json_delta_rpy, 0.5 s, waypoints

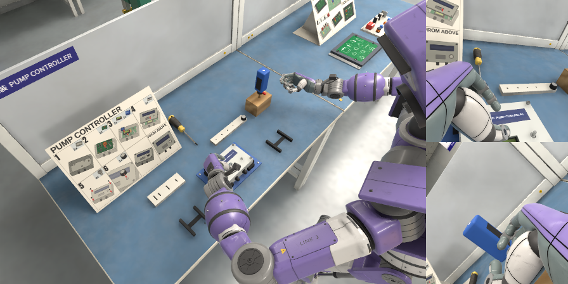R 507 -313 172, 53 85 -9, 85 -53 1, 9, tips 17 30 107, 17 64 108, 6 43 74, -10 40 66. L 516 103 107, -12 -70 -70, -99 17 0, 13, tips 15 -27 124, 15 -67 125, 6 -43 75, -10 -40 66. Base. Camera 214 596 1006, 35 -48 -80, -82 -57 -2

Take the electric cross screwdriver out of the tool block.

{"right": {"position": {"x": 68.4, "y": -22.2, "z": -4.3}, "rotation": {"roll": 4.7, "pitch": -2.7, "yaw": -5.9}, "index": {"index_x": -0.2, "index_y": 0.1, "index_z": -0.3}, "middle": {"middle_x": 0.4, "middle_y": 0.1, "middle_z": -0.4}, "ring": {"ring_x": 0.0, "ring_y": 0.1, "ring_z": -0.2}}, "left": {"position": {"x": 0.2, "y": 0.0, "z": 0.1}, "grip": 0.14, "thumb": {"thumb_x": 0.4, "thumb_y": 0.7, "thumb_z": 0.5}, "index": {"index_x": -0.2, "index_y": -0.4, "index_z": 0.0}, "middle": {"middle_x": -0.1, "middle_y": 0.1, "middle_z": 0.0}, "ring": {"ring_x": 0.0, "ring_y": 0.0, "ring_z": 0.1}}, "base": {"forward": 0.1, "left": -0.2, "turn_left": 0.0}}
